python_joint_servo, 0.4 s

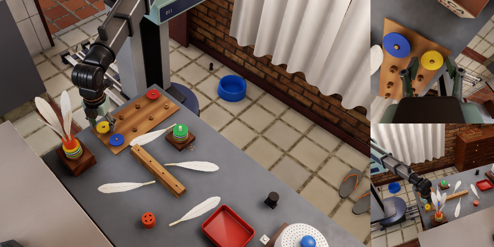R joints 60 86 116 116 0 -87 0, 393 -600 33, 0 0 -100, -87 -50 0, 61. Torso joints 693. Base. Camera 1089 -887 915, -45 44 -78, 70 72 1
arm.servo_j([1.051, 1.509, 0.116, 0.116, 0.000, -1.510, 0.000])
arm.gripper.move(0.061)
torso.move(0.693)
base.move(0.000, 0.000, 0.000)

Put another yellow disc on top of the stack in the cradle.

arm.servo_j([1.050, 1.510, 0.116, 0.116, 0.000, -1.511, -0.008])
arm.gripper.move(0.041)
